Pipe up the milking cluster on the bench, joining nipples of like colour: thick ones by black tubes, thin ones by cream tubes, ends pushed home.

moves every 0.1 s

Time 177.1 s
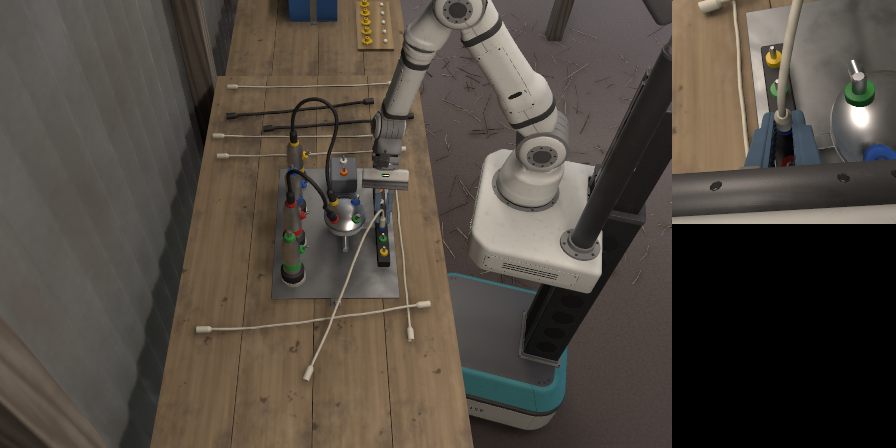C551 R528789488494572431400499507014e561659522

R500497500
hold
hold
hold
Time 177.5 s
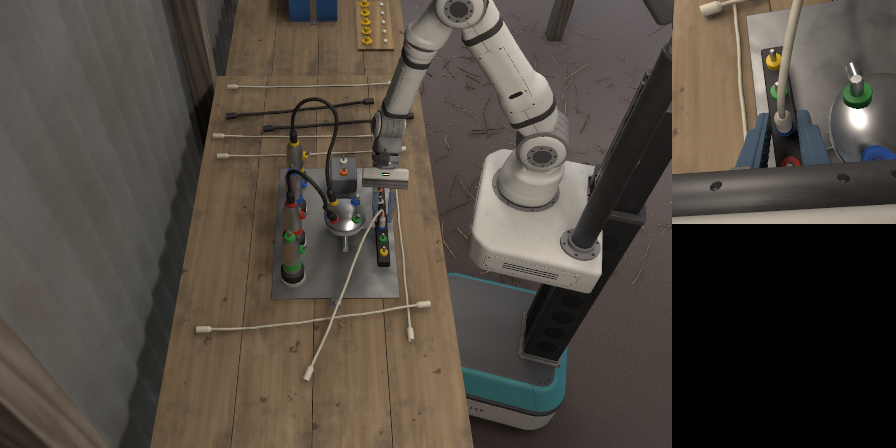C551 R528788488494572431400499507024e561658522

hold
R501493509
R501484517500502500508
R501473516501508499500
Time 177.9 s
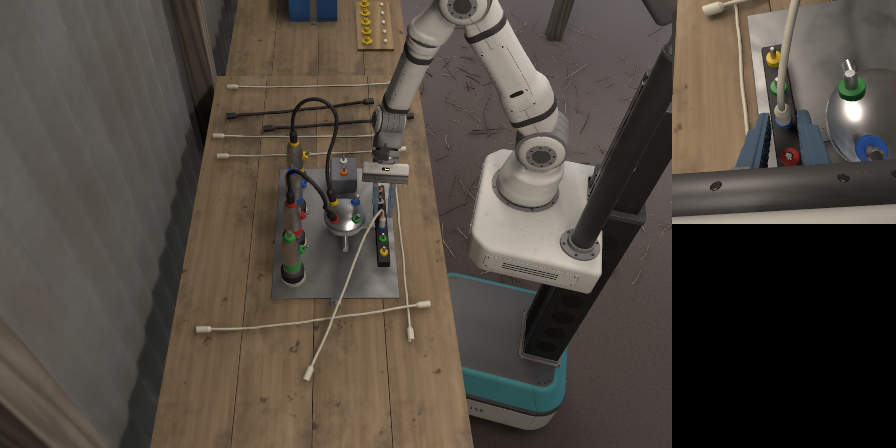C551 R528785491493572431400499508024e565656524

R502464509503514498500
R501458500503517497500
R499456493502518496500
R495459483501518494500
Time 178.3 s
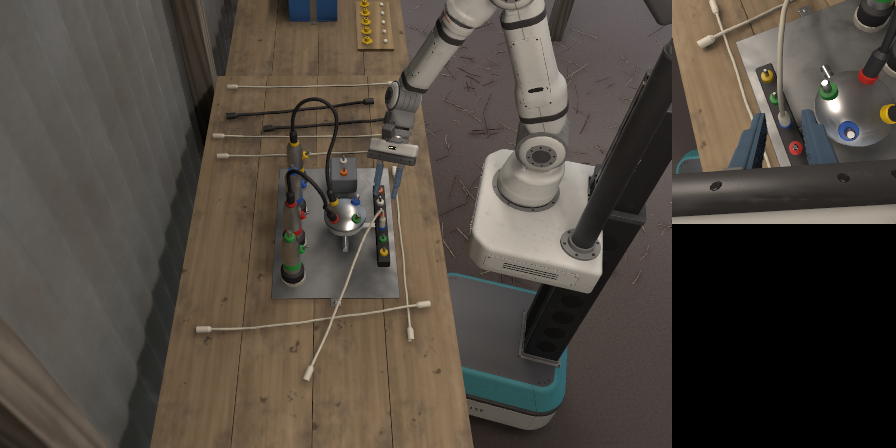C551 R529771493483574435404502528032e586645518

R492463474499518492500
R491470469497517491500
R490476469496516490500
R489481470496515489500
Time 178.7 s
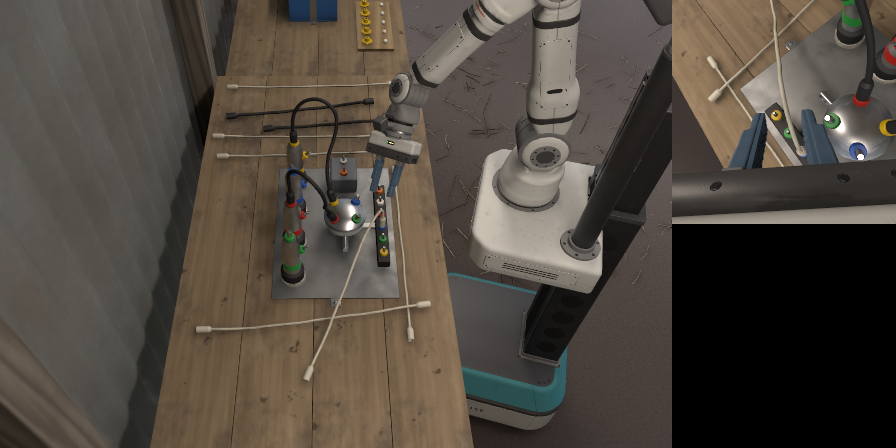C551 R526756482476576439415514551032e601641511

R490484471495515489500
R491487473495515489500
R490489474494515489500
R490491475494515489500
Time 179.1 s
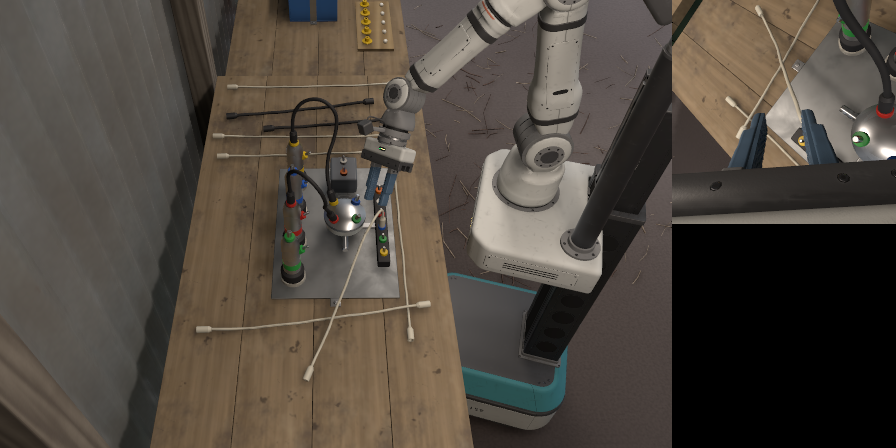C551 R521749468475576439434533568032e603640508

R490493475495515488500
R491495476495514488500
R490496477495514489500
R490497478495515488500
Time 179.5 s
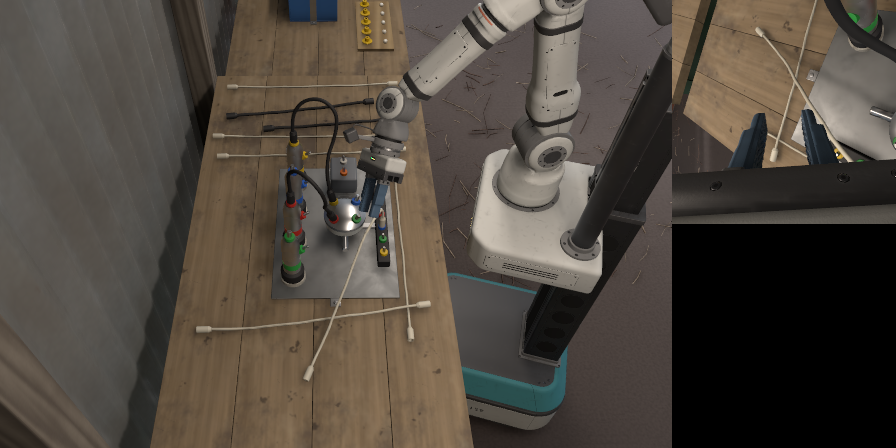C551 R517747458476576439457548577032e600641506

R491498478495515488500
R491500479495514488500
R491501479495514488500
R490501480495515489500
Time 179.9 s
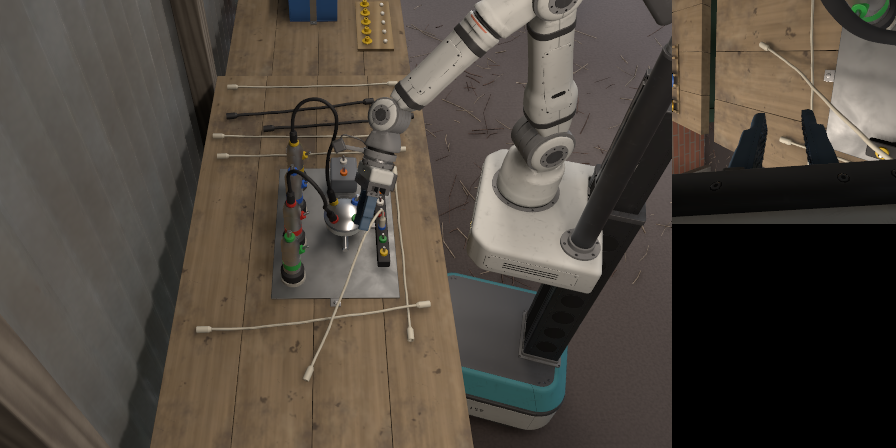C551 R513746449477576439483559579032e595642503

R491502480496515489500
R491503480496514488500
R491504481496514488500
R490504481496515489500
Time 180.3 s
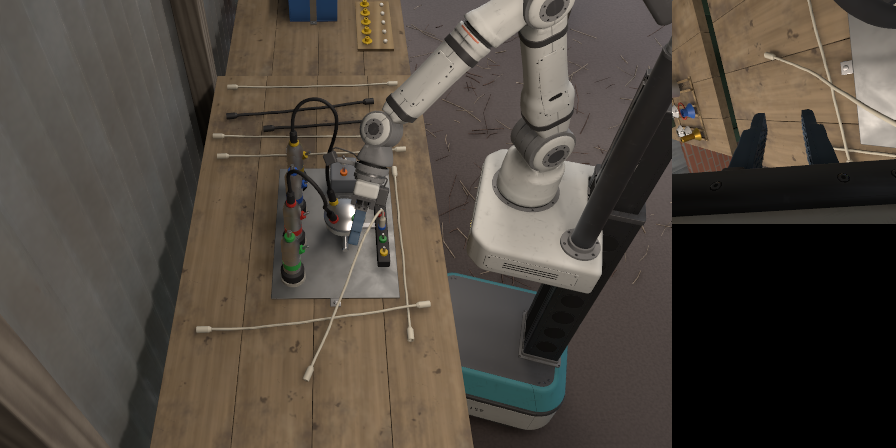C551 R510748441477576439508564577032e590644499

R490504482496515489500
R491506482495515489500
R490506482495515489500
R490506481496515489500
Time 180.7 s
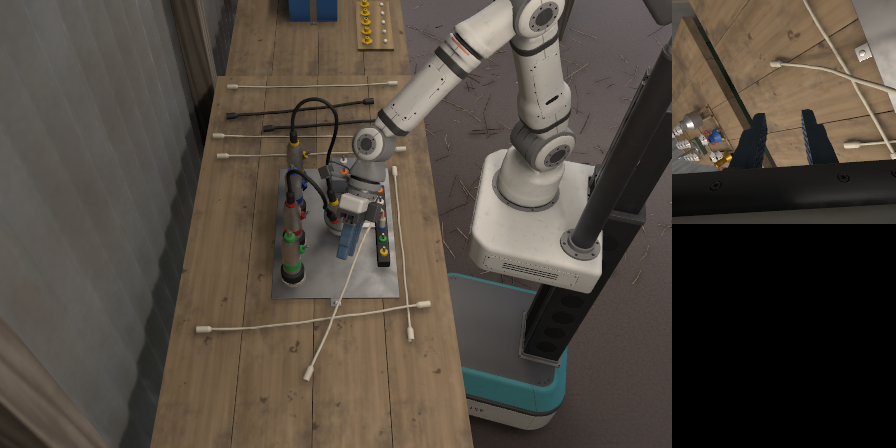C551 R505750432477576440538564567032e585646495

R490506481496515489500
R491507481496515489500
R490507482495515489500
R490507481495515489500
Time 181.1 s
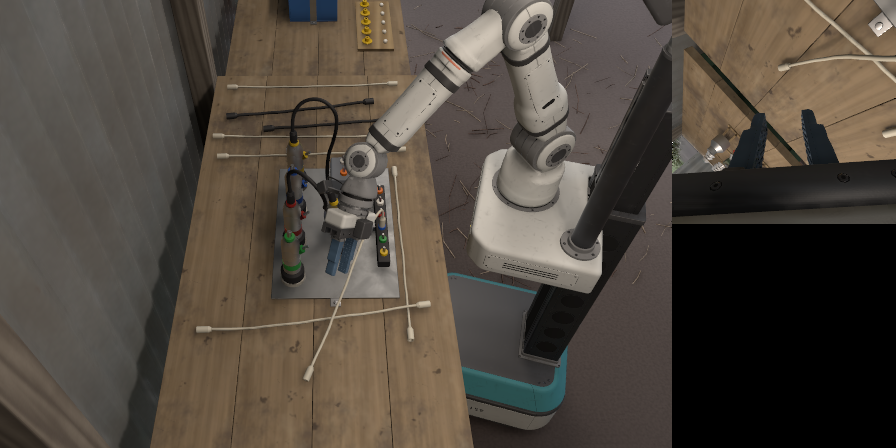C551 R501753424477577440562559552032e579649490

R491508481496515489500
R491508481496515489500
R491509481496515489500
R490511481495515489500
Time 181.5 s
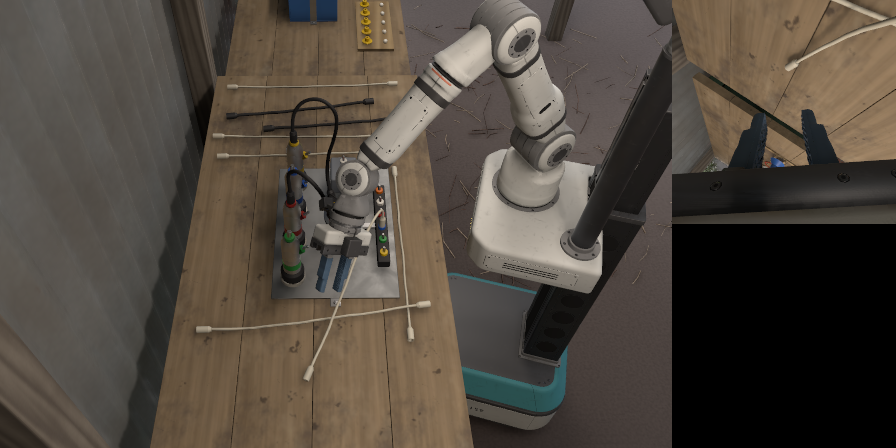C551 R497757416477577441581549533032e574653485

R490512481495515489500
R491513482496515489500
R492514482496515490500
R492516482496515490500
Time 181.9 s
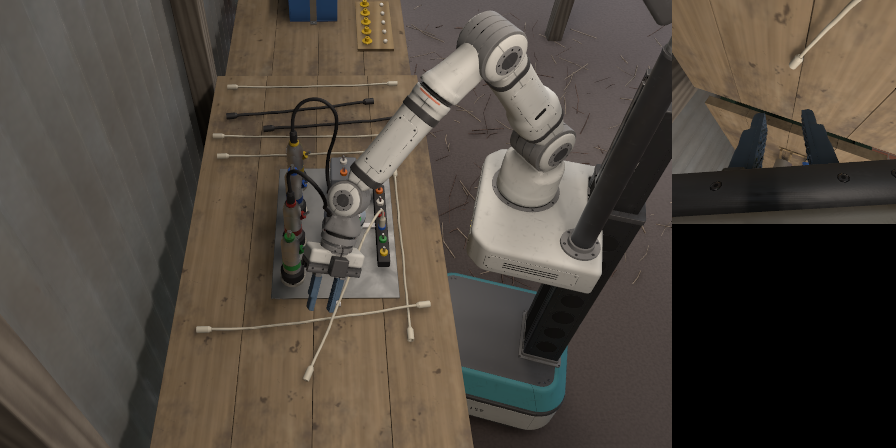C551 R493762409476577441592538513032e568658479

R492518482496515489500
R493521483497515489500
R494523484497515489500
R494525483497515489500
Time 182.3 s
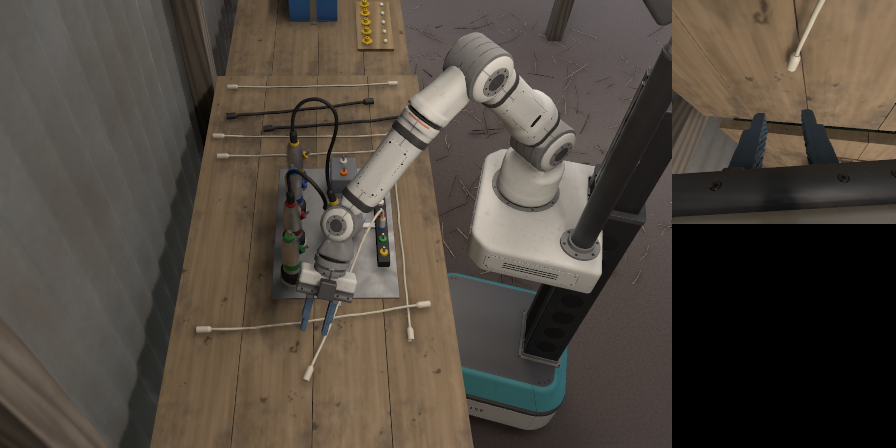C551 R490772400477579443597520488032e563665472

R494526484497515489500
R495527485497514489500
R496527486497512491500
R497526489498509494500
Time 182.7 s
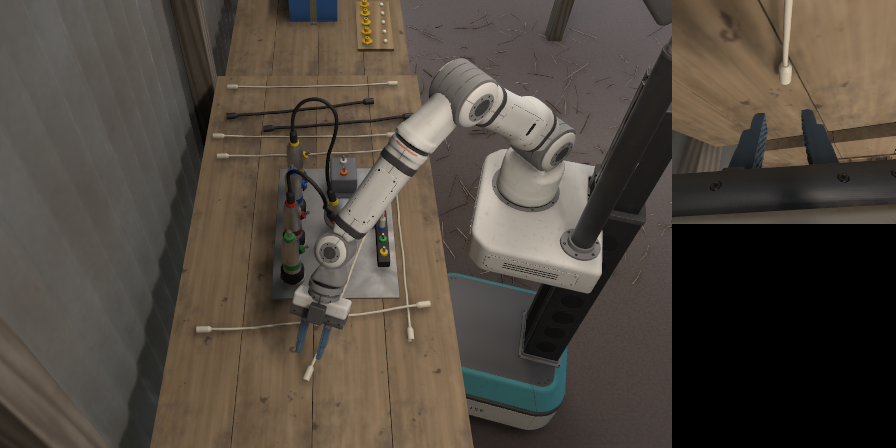C551 R488783394478580444595504468032e557674466

R498523494500505496500
R499513498500502498500
hold
hold
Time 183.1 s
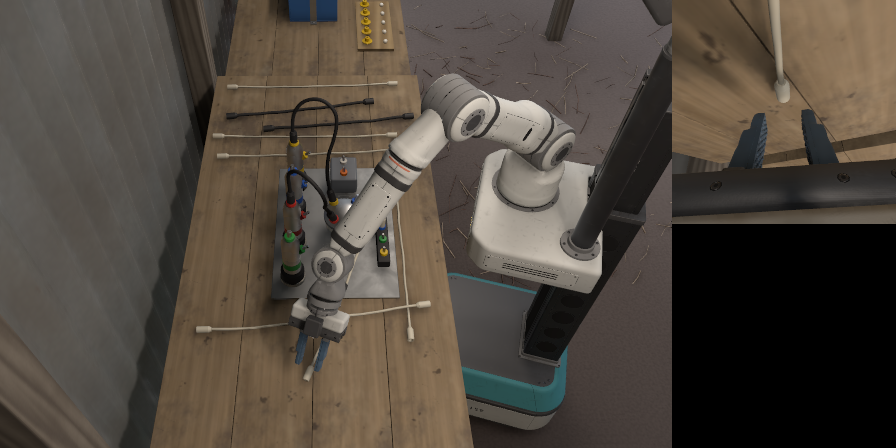C551 R487790392478581445593500463032e554678463

hold
hold
R501504499495500502500
R501509498491500503500
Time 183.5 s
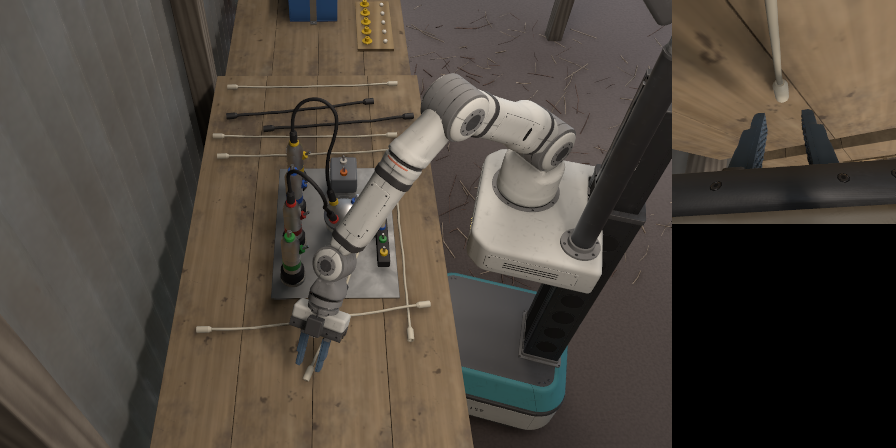C551 R488791392477577441593500463032e554678463

R501514499491500503500
R500516499493500503500
R501517500496500502500
R500515500498500501500
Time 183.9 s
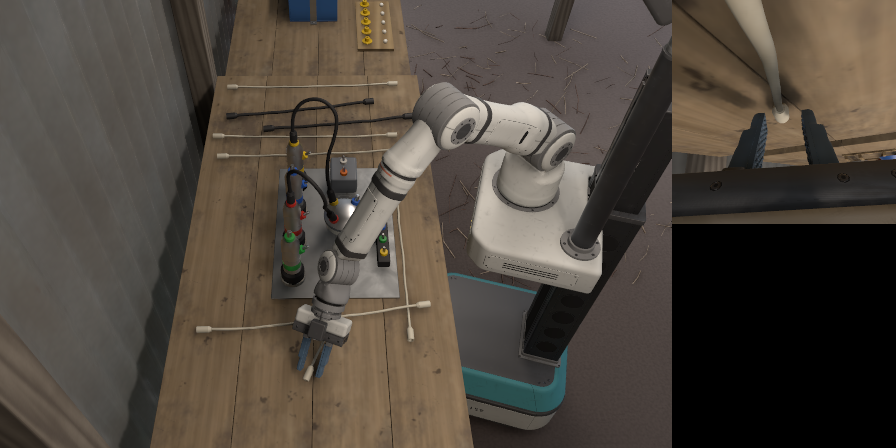C551 R487797391474571435593500463032e551683463

R500509500
hold
hold
R500500500500500500468
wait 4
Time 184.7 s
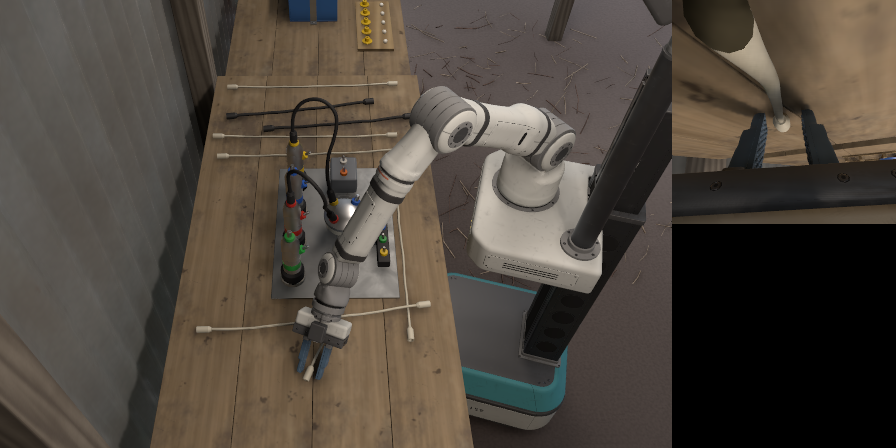C551 R487799391474571434593500463032e550684462

hold
hold
hold
hold
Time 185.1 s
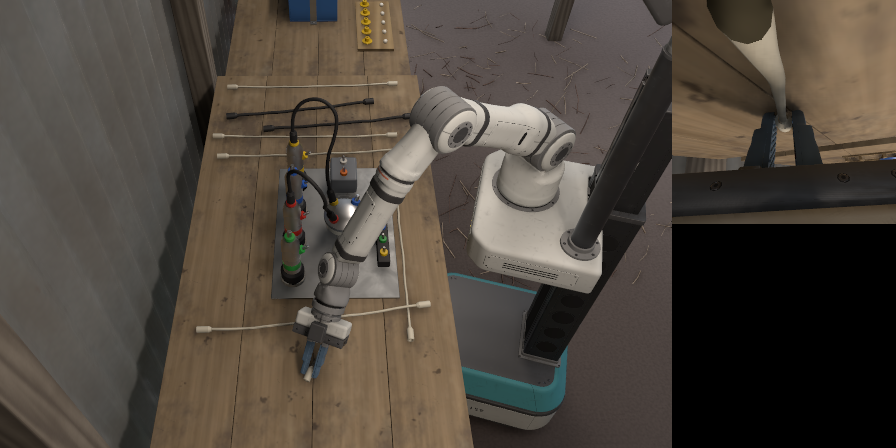C551 R487799391474571434593500463014e550684462

hold
hold
hold
R501487501
R503474504499501499500
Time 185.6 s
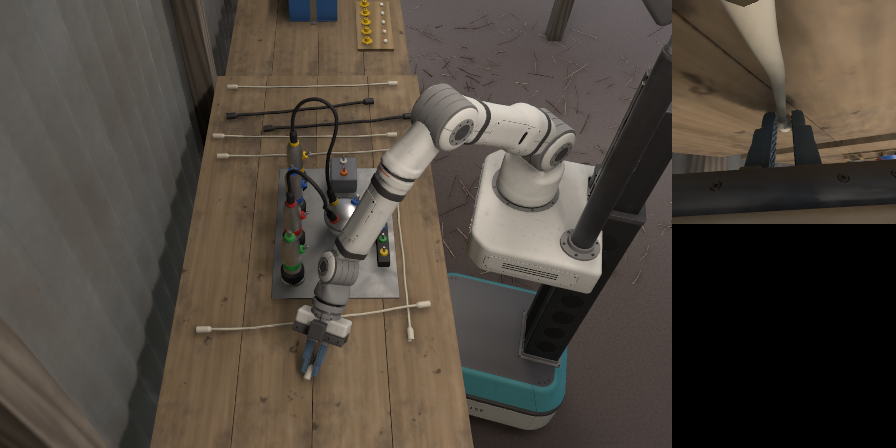C551 R487795391474571434593500463014e550683463

R510463513497503496500
R515460522495506494500
R518457528493508493500
R520456529492508492500
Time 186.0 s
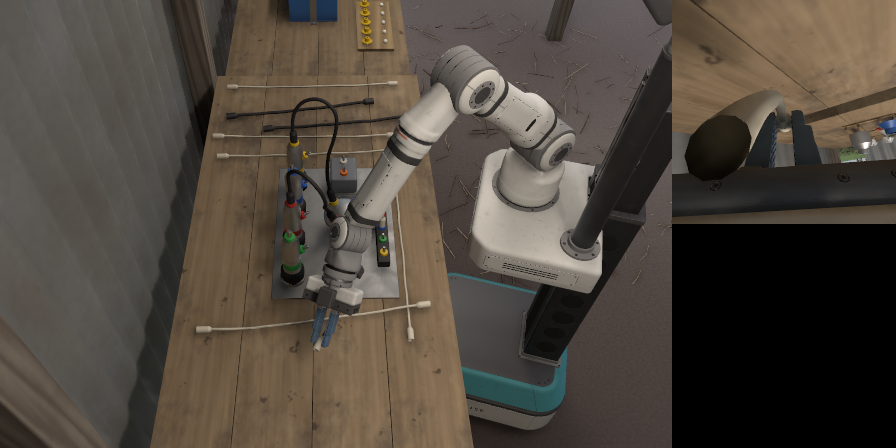C551 R494778401474567431589488455014e558669471

R521456529491509490500
R521456529490510489500
R520456529490511489500
R520457529490511489500
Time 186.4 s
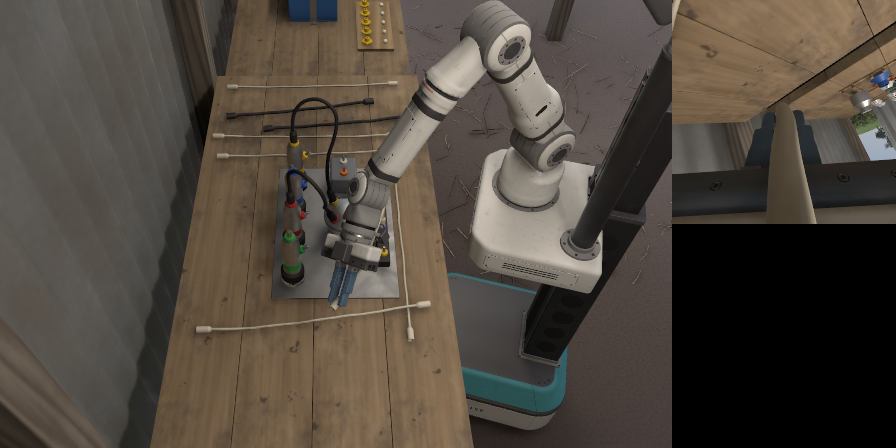C551 R502759414473561425578468446014e571655484

R519458528489511489500
R518459527489512489500
R517461526489512488500
R517462525489511488500
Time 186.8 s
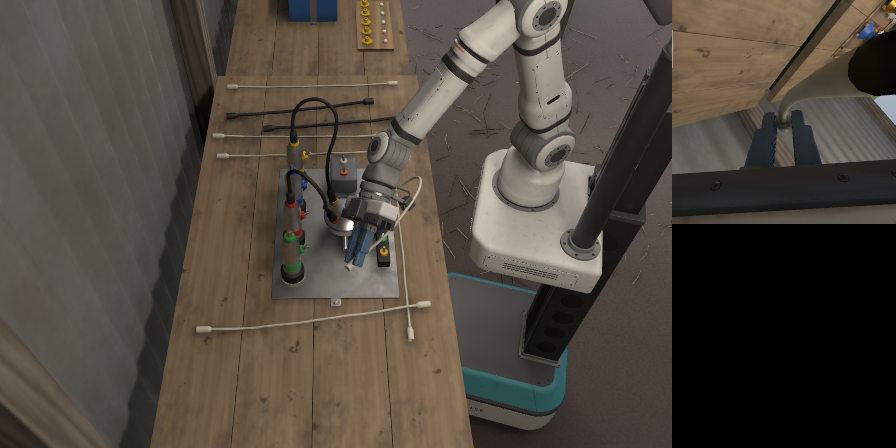C551 R510742425469553421560447441014e586646495

R517463524489511489500
R517464524489512489500
R517465525489512488500
R516467527489511488500
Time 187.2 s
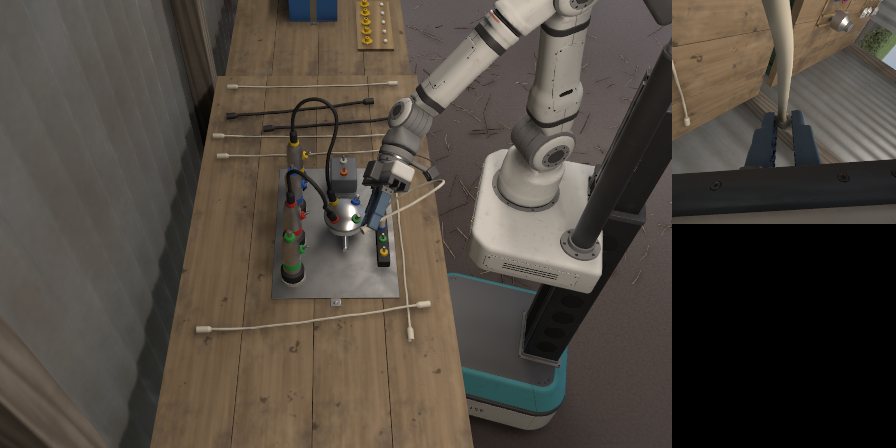C551 R518727436464546418540428443014e604640504

R516470529489511489500
R516473531489512489500
R517478534490512489500
R516482536490512489500
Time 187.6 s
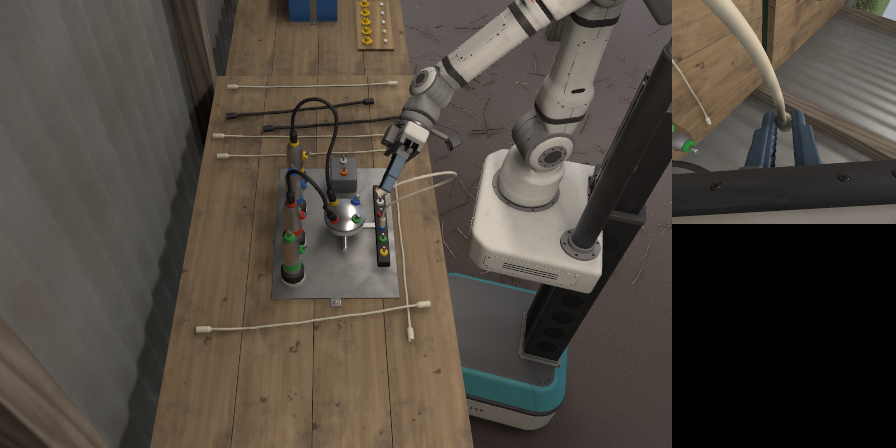C551 R525716451457539418517415450014e622639510

R513486539489512488500
R509489541489511488500
R502491544489511489500
R495494547489512489500
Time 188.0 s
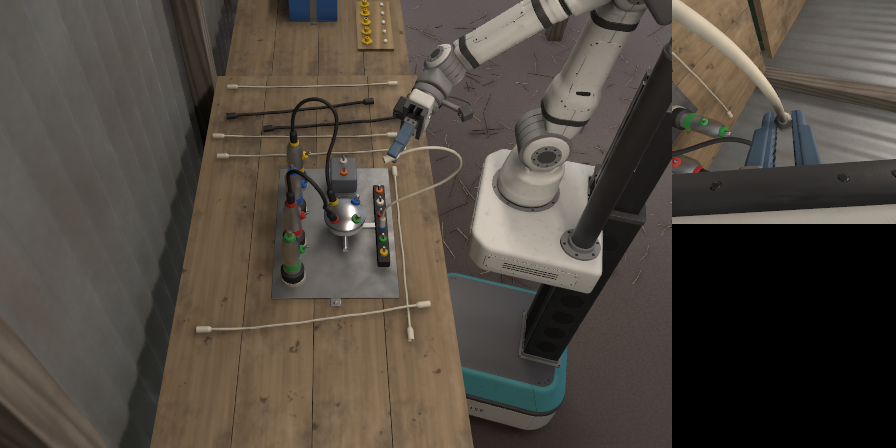C551 R528711469450534420495407464014e634640509

R489502549489512488500
R485512548489512488500
R479525543489512488500
R474535535489512488500
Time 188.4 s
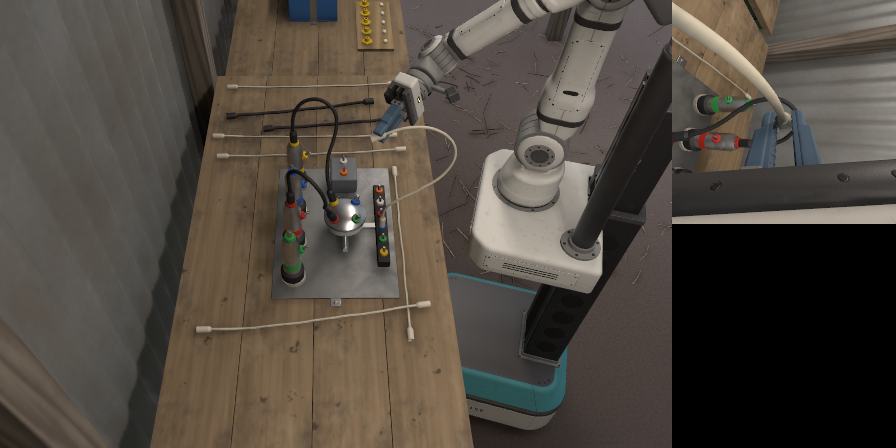C551 R521718488442530424474405482014e624639508

R472543526490511489500
R472546519490511489500
R475549514490512488500
R477550513490512488500
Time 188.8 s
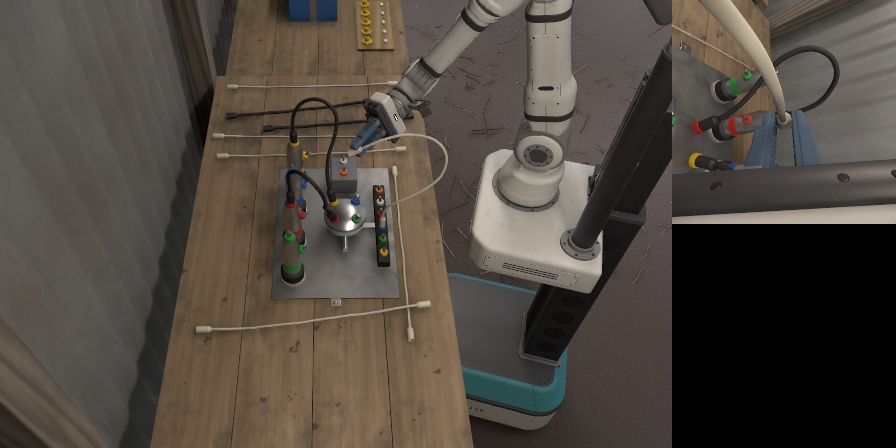C551 R510738496435529430456410503013e597642518

R477549514491511489500
R477546515492510491500
R478537514493508493500
R480528512495506494500
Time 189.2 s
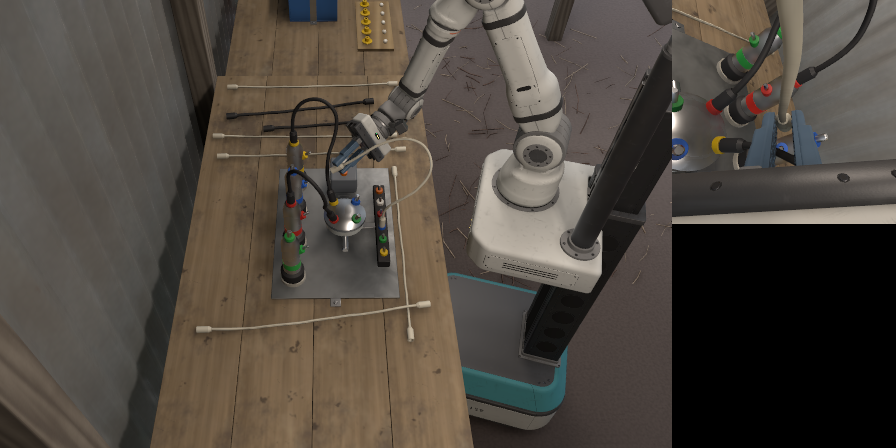C551 R500756502430529435447418520013e574651527

R482522510497504496500
R483520508497504497500
R482518505
R482515502499501499500
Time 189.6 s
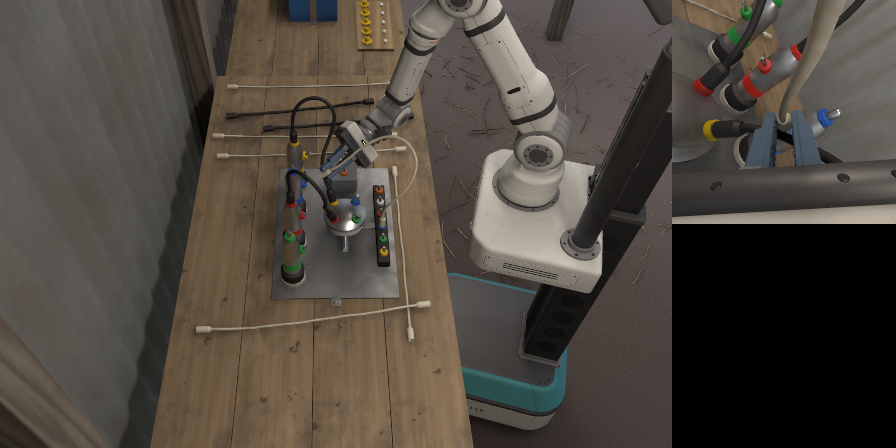C551 R492764505428529437445420525013e564658531

R488510500
hold
R497503498
hold
hold
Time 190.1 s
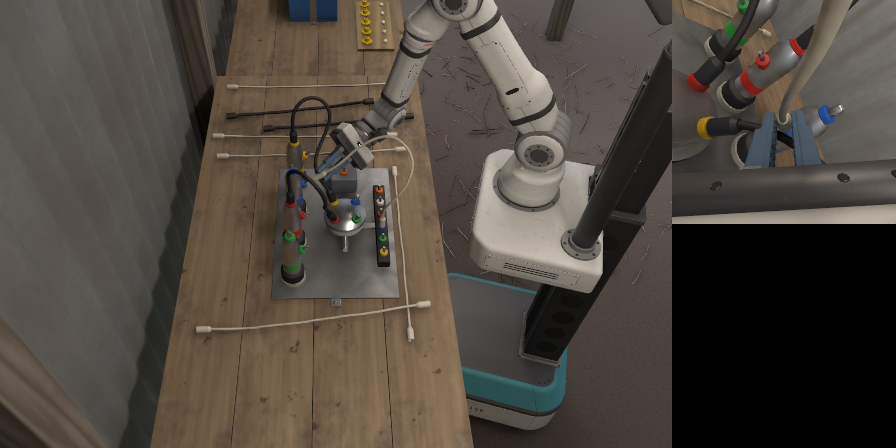C551 R490765505428529437445421526013e561661531

R494505499502501498500
R489508499502502497500
R487509499
R486510499
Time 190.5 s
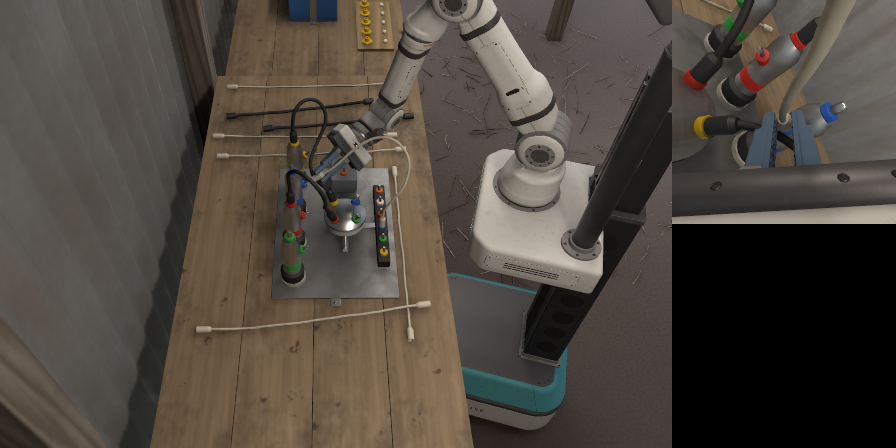C551 R488766505429532438443422525013e560661531

R485511500
R482511500
R479513500
R474516500
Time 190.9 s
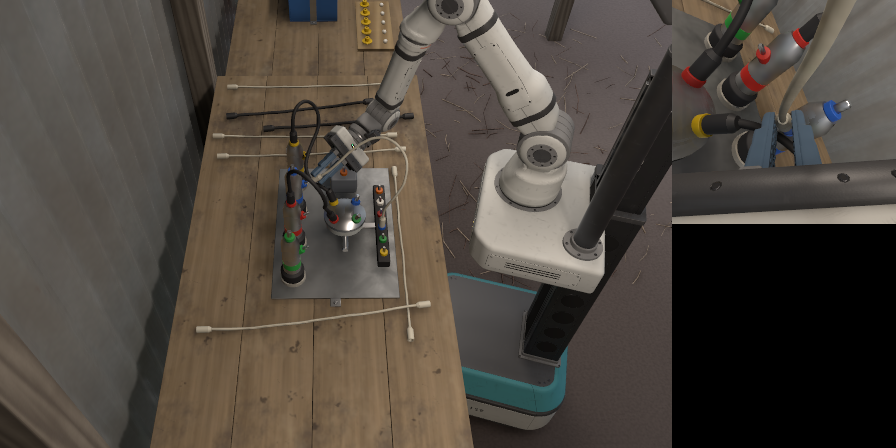C551 R487768505430531436442422525014e557663532

R469519500
R492505500500500499500
hold
hold
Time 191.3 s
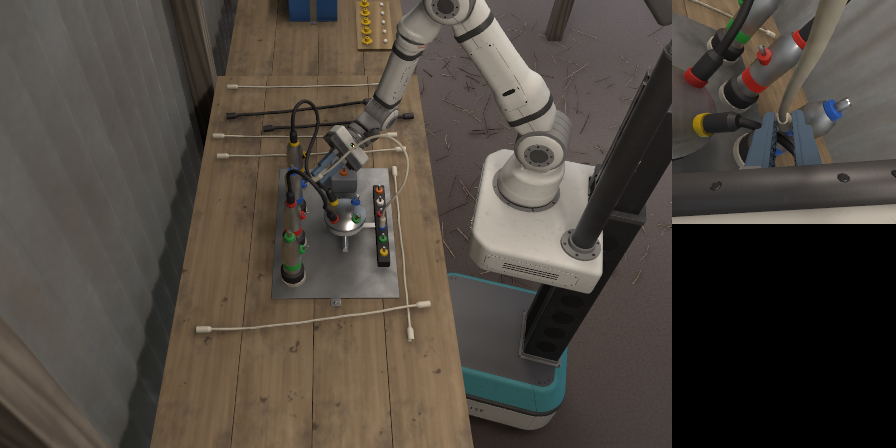C551 R487768505432530433441424526014e558663533

hold
hold
hold
R493504500
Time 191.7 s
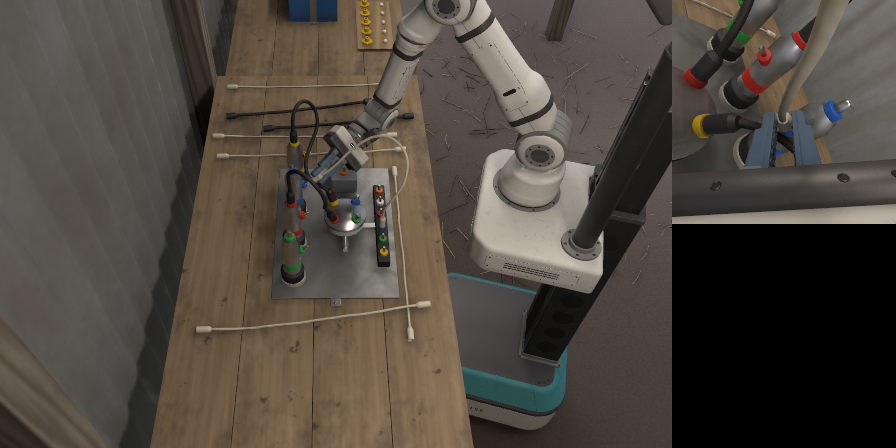C551 R488768505432530434441423526013e558663532

hold
R493504500
R494504500
R494503500
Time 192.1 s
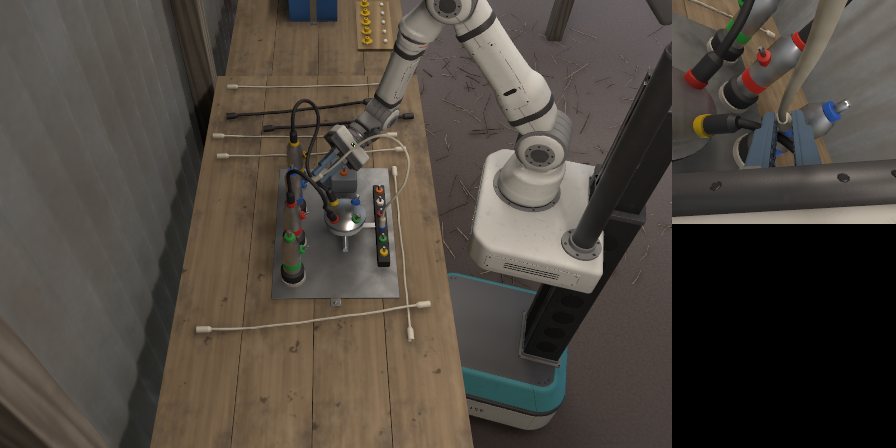C551 R488767505431530434441423526013e558663532

R494503499
R495503499
R495503499
R495502500
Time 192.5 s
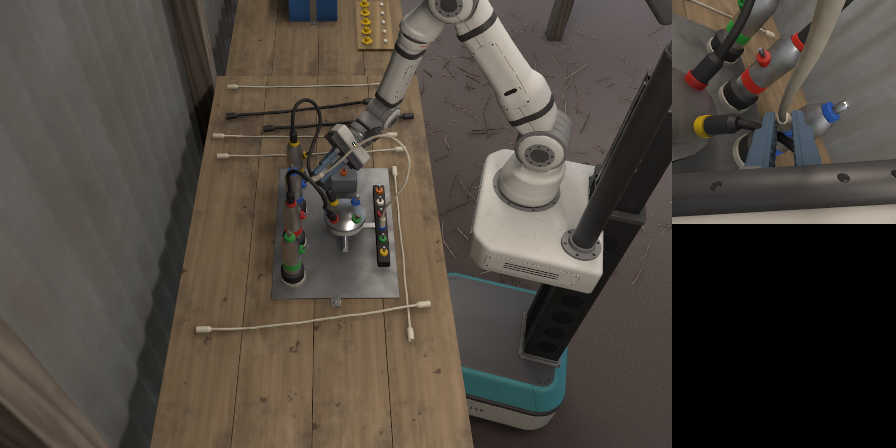C551 R488767505431530434442423526013e559662532

R495503499
hold
R495504499
R497502499
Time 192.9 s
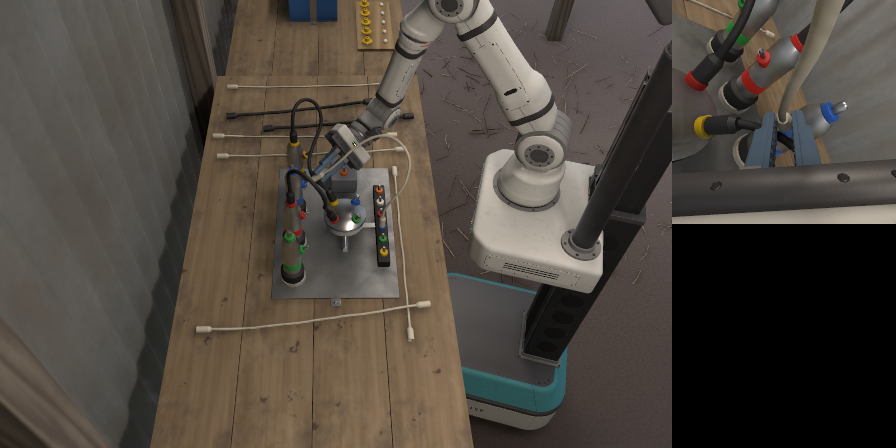C551 R489766505431530434442423526013e559662532

R498501499
hold
hold
R496504499
R495504499501501500500
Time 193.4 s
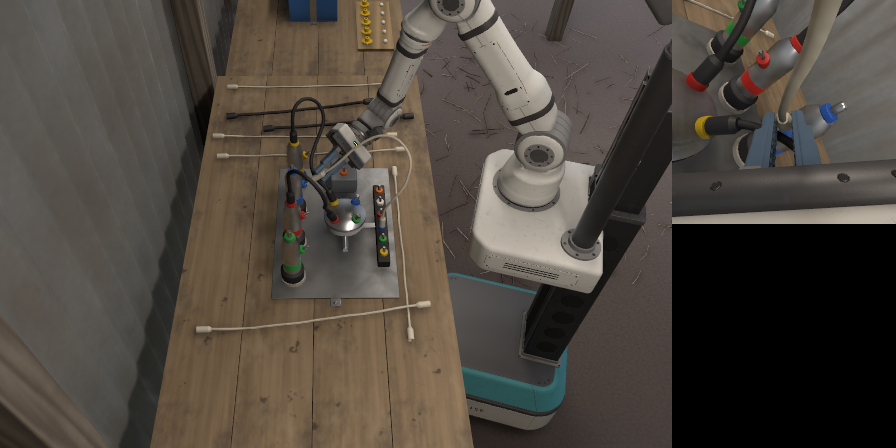C551 R489766505431530435442423526013e560662532

R493505499503503501500
R490507499504505501500
R488509499
R485510499
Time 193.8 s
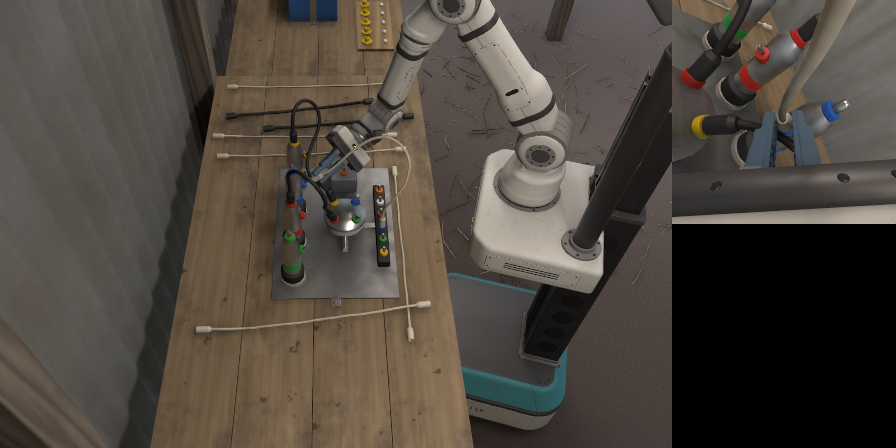C551 R488767505429532438443422526013e559662531

R483511500
R480512500
R475515501
R469519500
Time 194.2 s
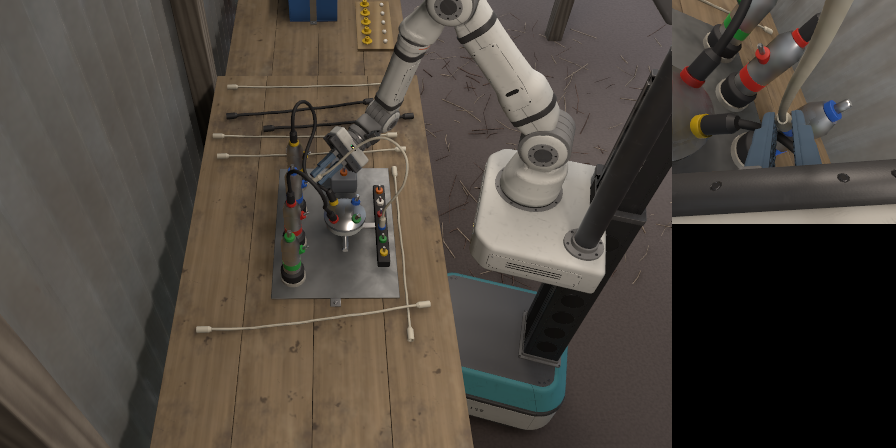C551 R487768505430530435443422526014e557664532

R465522500
R491505500500500499500
R492505500501501498500
hold
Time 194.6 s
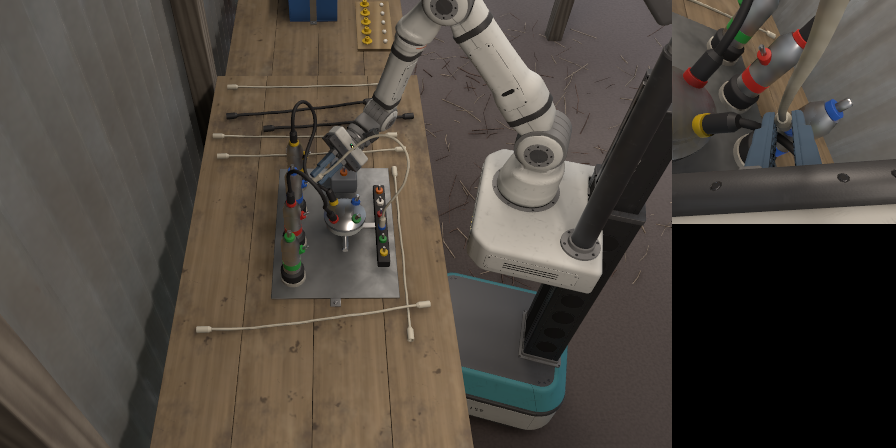C551 R487768505432530433441424526013e557664533

hold
hold
R491505500
R492504500
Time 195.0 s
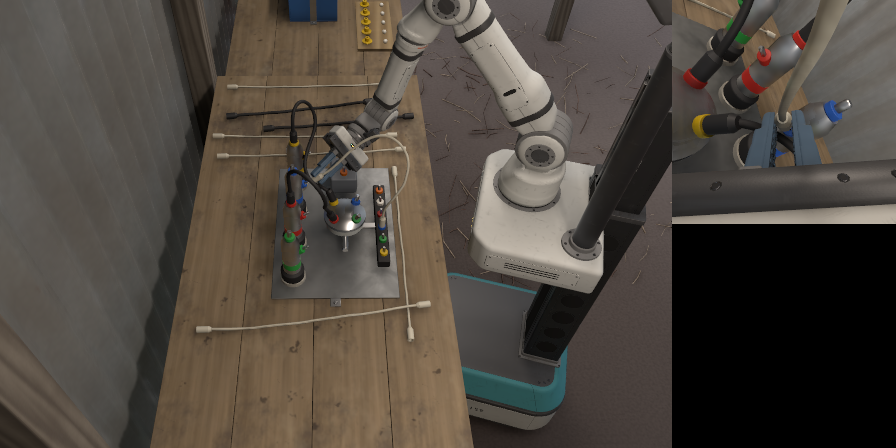C551 R488768505431530434441423526013e557664532

R492504500
R492504500
R493504500
R493504500
